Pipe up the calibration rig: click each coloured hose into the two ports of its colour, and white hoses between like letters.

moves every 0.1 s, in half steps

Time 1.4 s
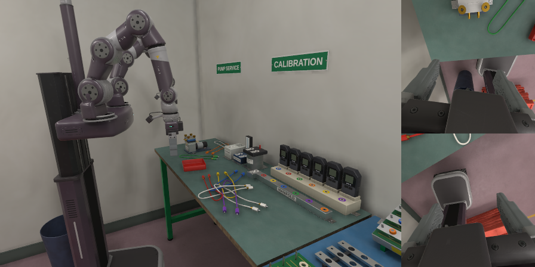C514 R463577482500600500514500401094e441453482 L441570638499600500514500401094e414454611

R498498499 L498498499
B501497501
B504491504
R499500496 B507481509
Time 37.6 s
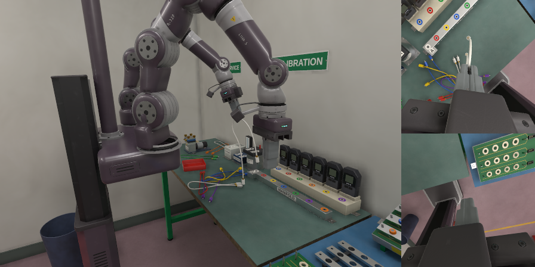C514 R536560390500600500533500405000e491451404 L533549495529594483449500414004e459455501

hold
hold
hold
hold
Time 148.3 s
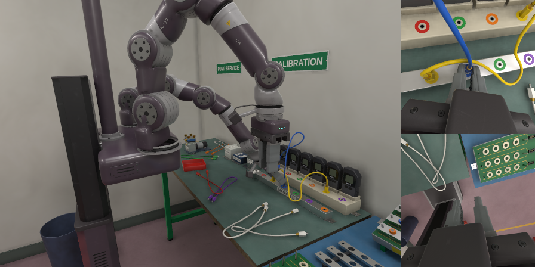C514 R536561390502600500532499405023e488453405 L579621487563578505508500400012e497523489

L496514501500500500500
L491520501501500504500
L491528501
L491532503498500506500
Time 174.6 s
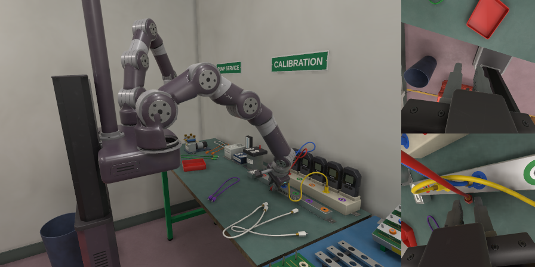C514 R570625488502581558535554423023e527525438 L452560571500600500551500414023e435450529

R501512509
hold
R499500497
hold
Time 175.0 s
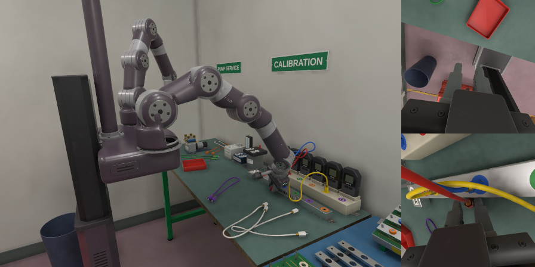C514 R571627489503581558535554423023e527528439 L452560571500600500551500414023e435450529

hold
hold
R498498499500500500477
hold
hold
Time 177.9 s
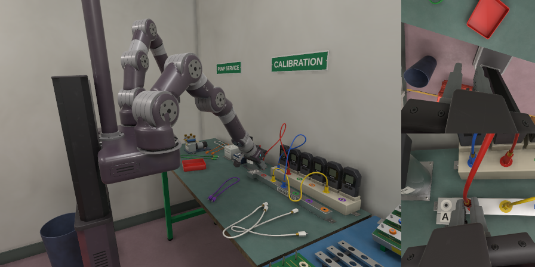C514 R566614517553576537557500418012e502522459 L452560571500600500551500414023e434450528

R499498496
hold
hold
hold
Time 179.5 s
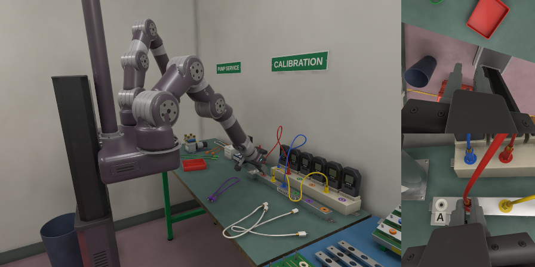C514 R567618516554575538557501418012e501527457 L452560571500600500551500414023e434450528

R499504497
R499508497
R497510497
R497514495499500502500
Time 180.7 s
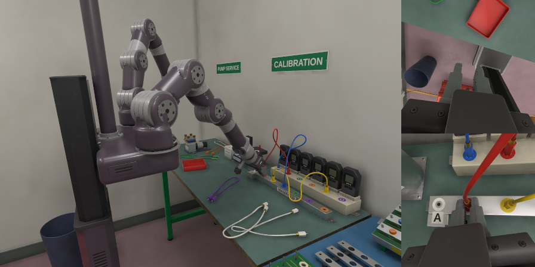C514 R567621516554575538557501418012e502531457 L452560571500600500551500414023e435450529

R496512494497498503500
R497502497499500502500
R499496497502500501500
hold
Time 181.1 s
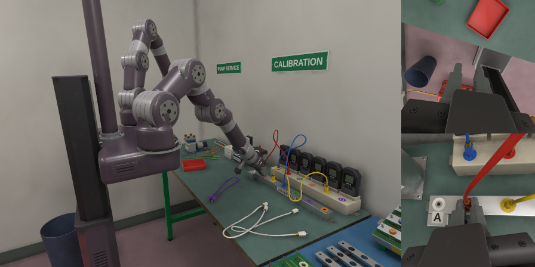C514 R567621516554575539557502418012e501531456 L452560571500600499551500414023e435450528

hold
R499496497501500498500
hold
hold
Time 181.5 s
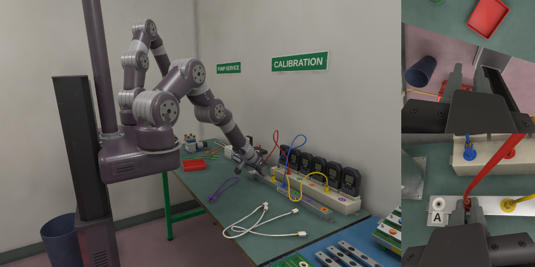C514 R567621516554575539557502418012e501531456 L452560571500600500551500414023e434450528

R499496497500500500511
hold
hold
hold
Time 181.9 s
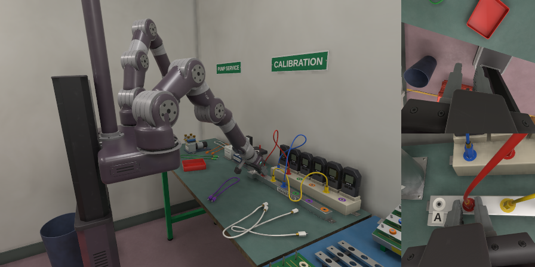C514 R567621516554575539557502418023e501531456 L452560571500600500551500414023e434450528

R495494496
R483478486
R470458475
R456434467e469428473 Le500498500
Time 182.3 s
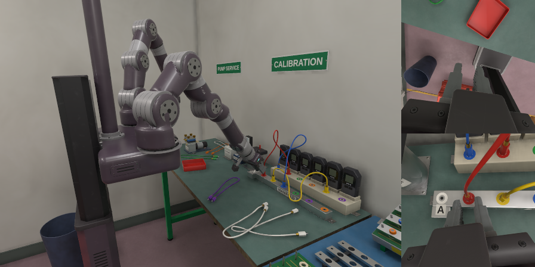C514 R563615513554575539557502418023e498526453 L452560571500600499551500414023e434450528

R449416462e465406472 Le502500501
R452406465e468394475 Le502502501
R459404470e475392479 Le500504500
R457406471e473392481 Le501504498
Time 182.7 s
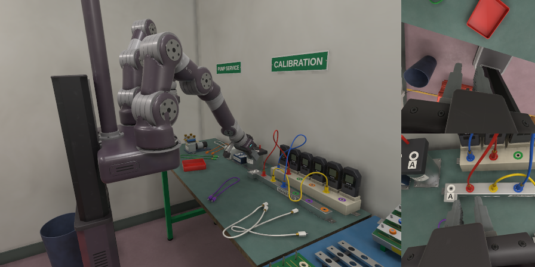C514 R553594506554574539557502418023e490505447 L452560571500600499551500414023e434450528

R451416469e471402480 Le501504498
R452440474
R461466479
R479486487
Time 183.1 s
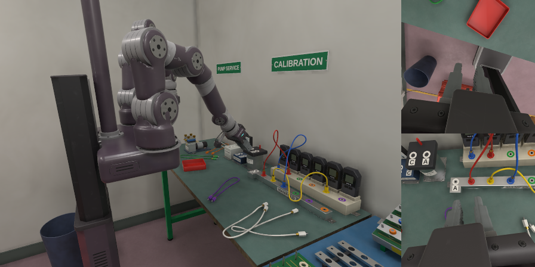C514 R543583502554574539557502418023e484490442 L452560571500600499551500414023e434451528

R494496494
hold
hold
B500501500
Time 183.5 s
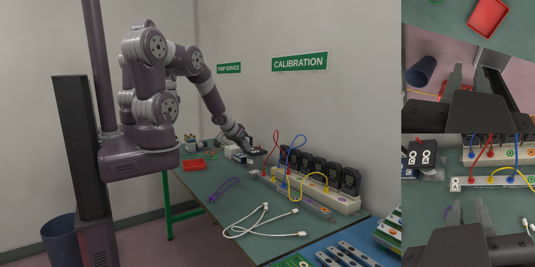C514 R543583502554575539557502418023e483489442 L452560571500600500551500414023e434450528

B503508500
B507521500
B511535499
B514546499
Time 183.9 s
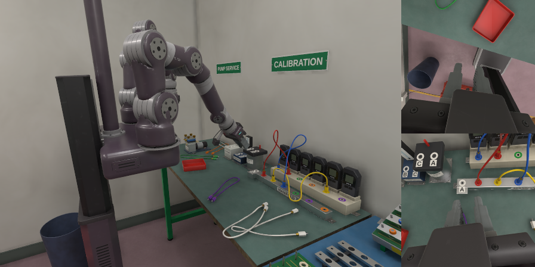C514 R542583511554574539557502418023e482489450 L451560581500600500551500414023e433450537

B516553499
B517557500
B517556500
B516551499
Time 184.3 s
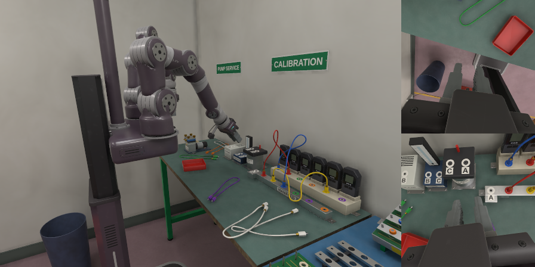C514 R538583538554575539557501418023e479489475 L447561608500600499551500414023e430450561

B514543499
B510533500
B506521500
hold
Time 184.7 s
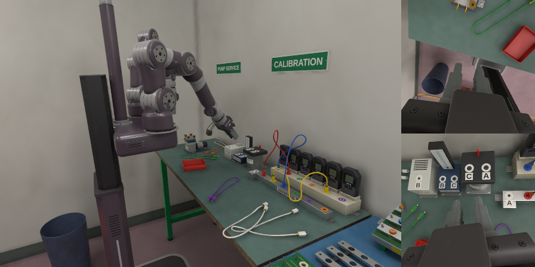C514 R537583551554575538556501417023e477489490 L446561621500600499551499414023e428450576

hold
hold
hold
hold
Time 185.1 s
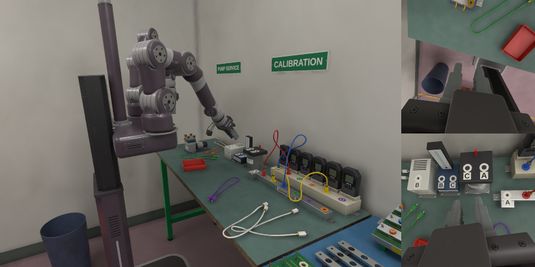C514 R537583549554575539556502418023e477489490 L446560619500600500551500414023e428450577

hold
hold
hold
hold
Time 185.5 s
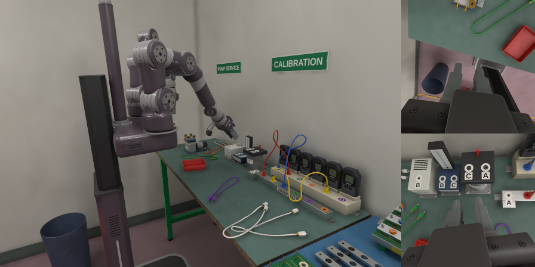C514 R537583550554575539557502418023e477489491 L446560620500600500551500414023e428450577

R502504473499514504500
R504512451498530508500e510480514 Le500502500
R505518432494544511500e518474523 Le500504500
R506522418491556514500e524474529 Le500504500
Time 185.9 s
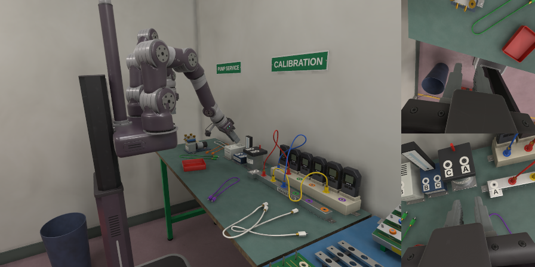C514 R538586539557579522534502406023e479486493 L446560620500600500551500414023e428451577

R503522415490562518500e531474533 Le500504500
R499522420491562520500e537478533 Le501504498
R498522423492562525500
R496520427493562527500
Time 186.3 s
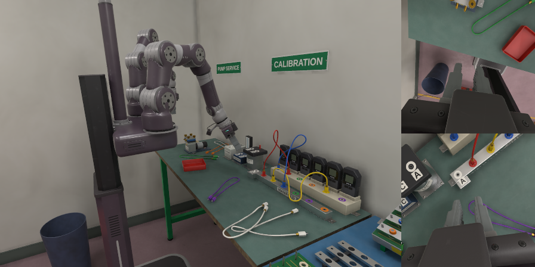C514 R538591522546589493489498401023e486481499 L446560620500600500551500414023e428451576

R495518431494560530500
R493518437498558533500
R493518439501558534500
R491518442505558535500
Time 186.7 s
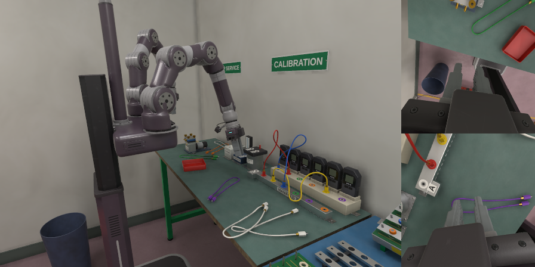C514 R537596509517596479449490414023e499480500 L446560620500600500551500414023e428451576

R490516446510556535500
R491516451515556532500
R492516453519556532500
R493514456524554529500
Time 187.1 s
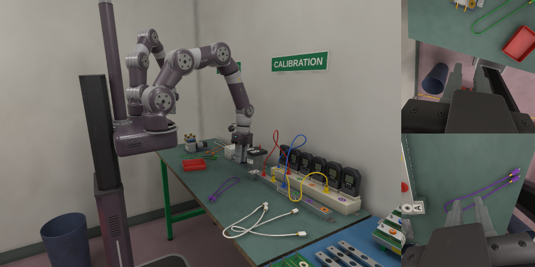C514 R535599499485599491422483440023e511482491 L446560620500600500551500414023e428451576

R495514458529554526500
R499514460530556523500
R502512461532556517500
R502512461534556511500
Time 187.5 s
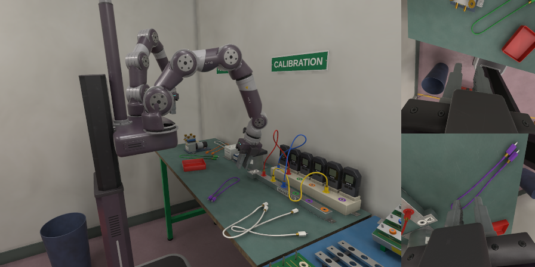C514 R536603490473594523406480472023e519486474 L446560620500600500551500414023e428451576

R505514459536556506500
R509514461535556501500
R512514458533558494500
R515514454530558491500
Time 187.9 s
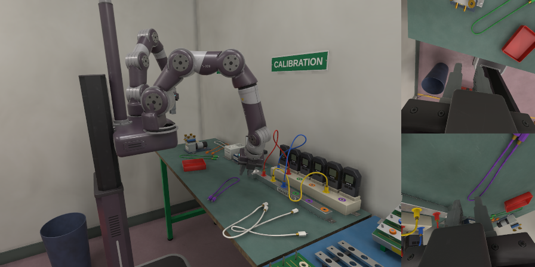C514 R538606481491583555402483509023e520492455 L446560620500600500551500414023e428451576

R518514451526560485500
R523516449523560482500
R530518440517560480500
R532522435513560479500
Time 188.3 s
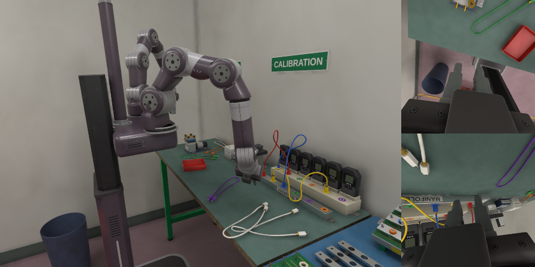C514 R544610469529572563413491549023e514500439 L446560620500600500551500414023e428451576

R524526432507560477500e454546462 Le500502500
R515530435503558478500
R508532450501540485500
R504532468498522493500
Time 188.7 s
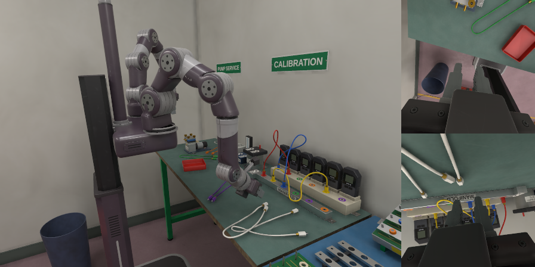C514 R547617456558565550435499576023e506510432 L446560619500600500551500414023e428451576

R502522486499510497500
R501508498
hold
hold
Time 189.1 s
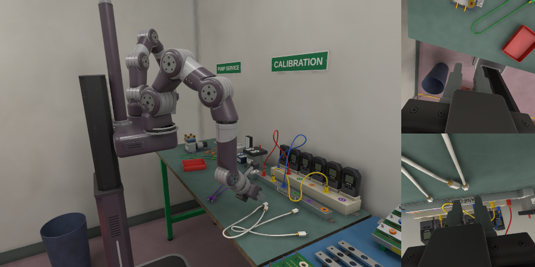C514 R547619455559565548437500578023e505513431 L446560620500600500551500414023e428451576

hold
hold
R499498502
R499498504
hold
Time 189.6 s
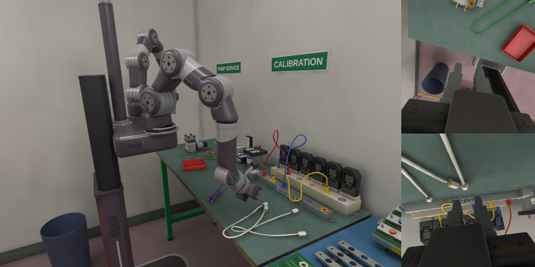C514 R547619456559565548437500578023e505513432 L446560619500600500551500414023e428451576

hold
hold
R516510509497502503500
R532520519493506508500
R537524523492506510500
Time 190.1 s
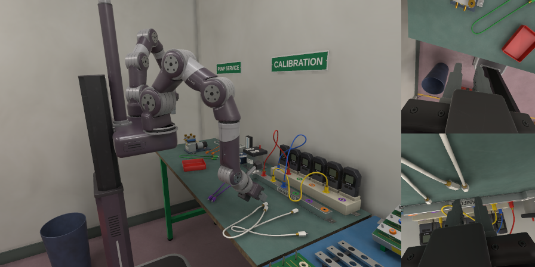C514 R551621458558567546438500579023e508514435 L446560619500600500551500414023e428451576

R535522522493506508500
R523524514494504504500
R510524508
R501520503
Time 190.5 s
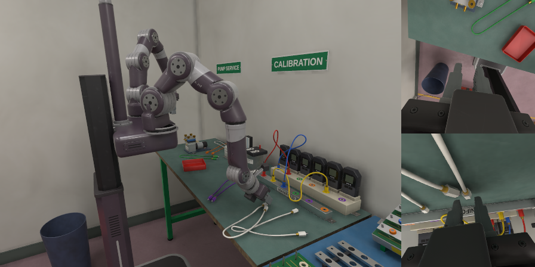C514 R556627461556571542441500580023e512518441 L446560620500600500551500414023e428451576

R497514501
R492506506
R487500513
R484498516
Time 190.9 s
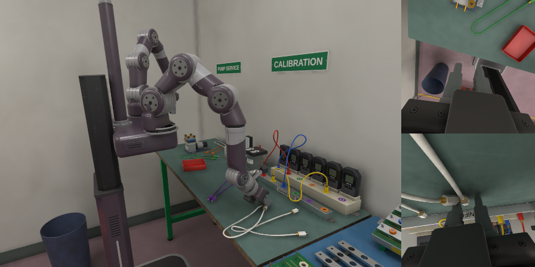C514 R555629463557571542441500580023e512520442 L446560620500600500551500414023e428451576

R487498515
R488500504
R489498494
R488498492
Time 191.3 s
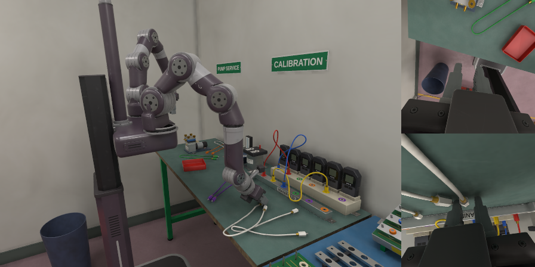C514 R553629464557571541441500581023e511519443 L446560620500600500551500414023e428451576

R488500492
hold
hold
R498498499
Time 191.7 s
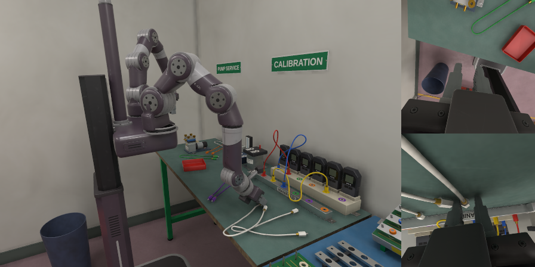C514 R552629463557571542441500581023e510520442 L446560620500600500551500414023e428451576

hold
hold
hold
R497498497
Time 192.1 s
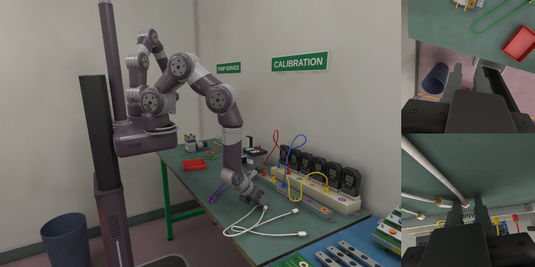C514 R551629463557571542441500581023e510520442 L446560620500600500551500414023e428451576

R497498495
hold
hold
hold
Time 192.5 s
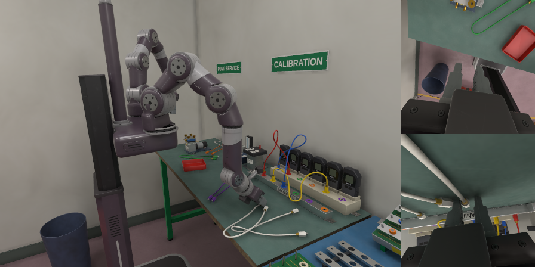C514 R551629462557571542441500580023e510519441 L446560620500600500551500414023e428451576

Le501498503
R498498499500500500477
hold
hold
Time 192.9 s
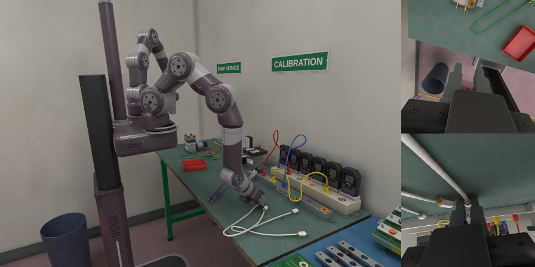C514 R551629462557571542441500580012e510519441 L446560620500600500551500414023e428451577

hold
R498492499
R503468499
R509436499498498499500
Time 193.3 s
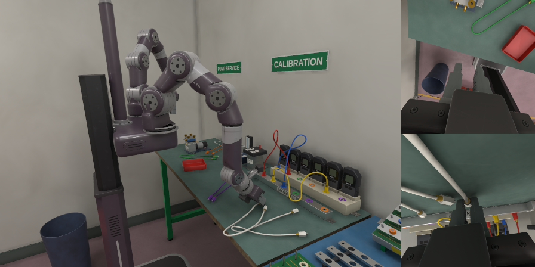C514 R552626462557571541441500581012e510517441 L446560619500600500551500414023e428451577

R525408495493490496500
R536392493484480492500
R537384495478472489500
R534380500475468487500
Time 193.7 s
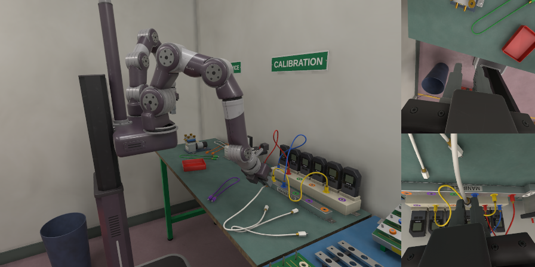C514 R558605461555573540432512572012e507496444 L446560620500600500551500414023e428451577

R522378505473466487500
R511380510471464486500
R506384515470462484500
R506384521468460483500
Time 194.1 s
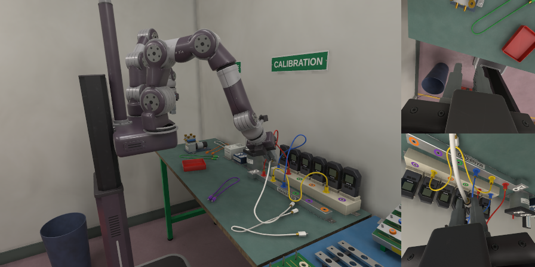C514 R561579463553576538419533548012e498475450 L446560620500600500551500414023e428451577

R506388525467458485500
R506392532467458485500
R507396538465458484500
R506398546466458482500
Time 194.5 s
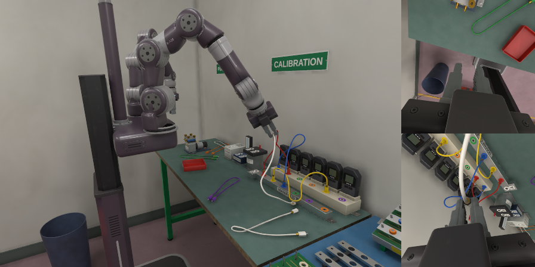C514 R563556470551579533415551511012e487459457 L446560620500600500551500414023e428451577

R505404556466458482500
R503414568466458482500
R498438583467460485500
R492462596467460485500
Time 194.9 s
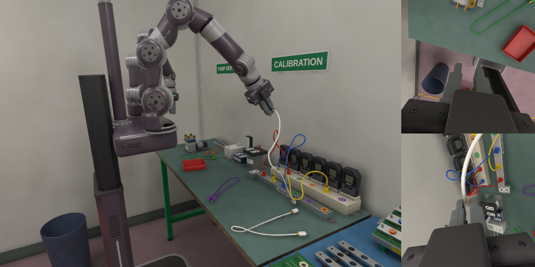C514 R563539484552581528424558472012e479449464 L446560620500600500551500414023e428451577

R485498603468460483500
R479526596470462484500
R479534571477470488500
R480534548482476490500
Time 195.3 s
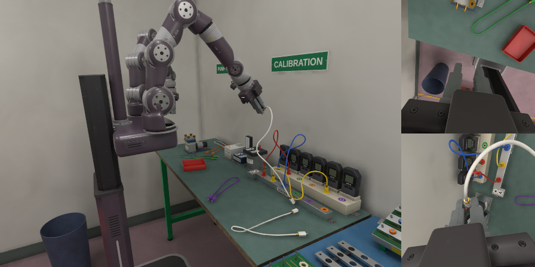C514 R560543504553581524441556441012e482448472 L446560620500600500551500414023e428451577

R481534540484478491500
R478538541480476489500
R472554552473470487500
R469568562467462485500
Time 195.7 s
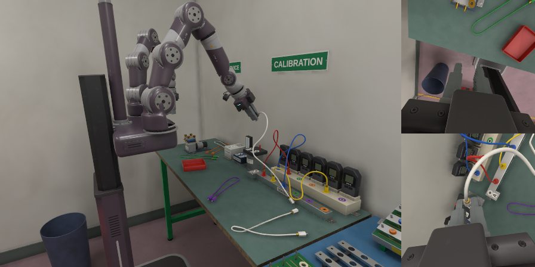C514 R555553514556580521459549423012e487451481 L446560620500600500551500414023e428451577

R479572569467458485500
R492570575468458483500
R507568582468460483500
R520564587470462484500
